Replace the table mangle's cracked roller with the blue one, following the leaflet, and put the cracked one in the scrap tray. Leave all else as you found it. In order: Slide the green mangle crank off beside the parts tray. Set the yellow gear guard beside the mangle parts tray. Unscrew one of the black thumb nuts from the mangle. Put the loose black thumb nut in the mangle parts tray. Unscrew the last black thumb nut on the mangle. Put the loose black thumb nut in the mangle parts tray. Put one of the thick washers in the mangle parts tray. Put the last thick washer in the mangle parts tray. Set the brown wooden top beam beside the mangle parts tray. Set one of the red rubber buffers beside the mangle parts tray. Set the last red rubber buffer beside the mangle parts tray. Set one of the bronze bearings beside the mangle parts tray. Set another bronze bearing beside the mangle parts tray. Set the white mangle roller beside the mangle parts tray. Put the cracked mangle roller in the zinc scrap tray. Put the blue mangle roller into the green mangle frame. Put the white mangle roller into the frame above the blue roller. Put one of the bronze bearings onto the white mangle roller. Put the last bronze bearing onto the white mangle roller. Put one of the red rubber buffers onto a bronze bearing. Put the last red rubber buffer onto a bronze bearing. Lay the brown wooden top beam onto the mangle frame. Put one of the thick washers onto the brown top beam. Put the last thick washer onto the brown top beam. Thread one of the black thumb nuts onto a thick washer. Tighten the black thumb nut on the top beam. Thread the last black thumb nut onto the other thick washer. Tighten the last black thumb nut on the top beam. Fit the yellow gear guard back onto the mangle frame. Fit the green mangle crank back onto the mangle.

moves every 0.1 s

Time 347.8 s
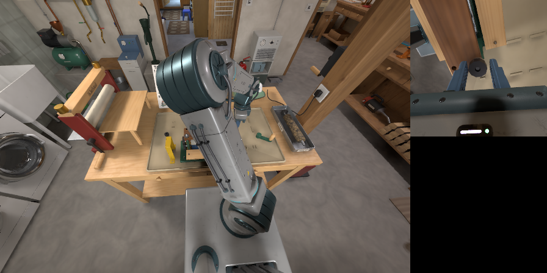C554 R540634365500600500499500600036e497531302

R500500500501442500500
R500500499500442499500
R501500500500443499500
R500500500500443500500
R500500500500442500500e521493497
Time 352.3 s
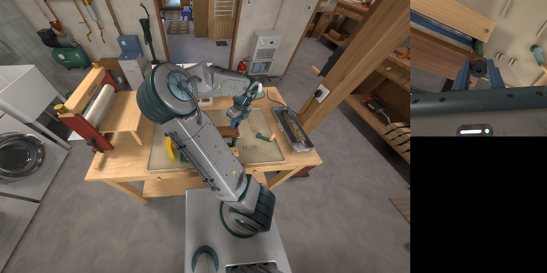C554 R539635365500600500584500555026e480544307

R502501500499558501500
R501501499499558501500e478532515
R501501499499554501500
R501501499500535501500
R500501499500514500500
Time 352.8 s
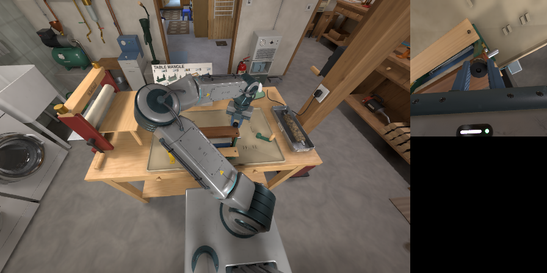C554 R540635365501600500590500457026e471558313

hold
hold
R500501500500494500514
R500501500500485500510
R501501500500468500500
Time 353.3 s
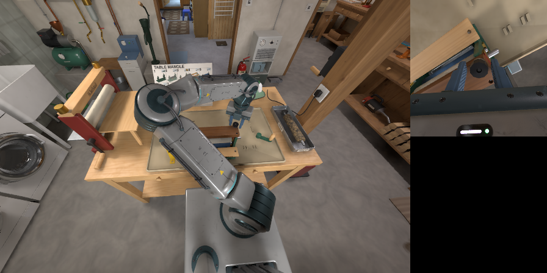C554 R540635366500600500593500464040e471557313

R501500499500452500500
R501500499500444500500
R500499500500442500506e522473489
R500499501500442500500
R500500500501442500500
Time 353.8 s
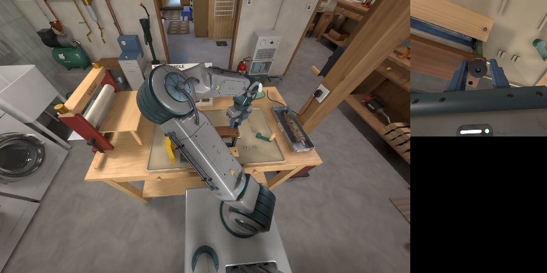C554 R540635365500600500583500556036e482543308

R501500500501443500500
R501499499500443500500
R500499500500442499500e529479491
R500500500501442499500
R500500500501442500500
